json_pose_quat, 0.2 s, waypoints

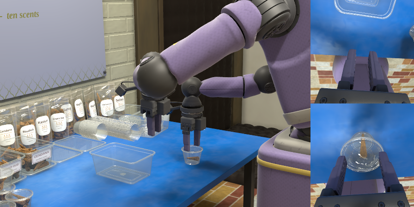R 422 -92 59, 1 0 -100, 0 -100 0, 48. L 416 109 160, 9 -12 -99, 3 -99 12, 18. Camera -245 1000 491, 58 -78 -23, -81 -59 -2
{"right": {"position": [0.422, -0.092, 0.059], "rotation": [0.000, -1.000, -0.001, -0.003], "gripper": 0.048}, "left": {"position": [0.416, 0.109, 0.160], "rotation": [0.059, 0.997, 0.017, 0.046], "gripper": 0.018}}

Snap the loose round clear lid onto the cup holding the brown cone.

{"right": {"position": [0.421, -0.092, 0.052], "rotation": [0.001, -1.000, -0.001, -0.001]}}
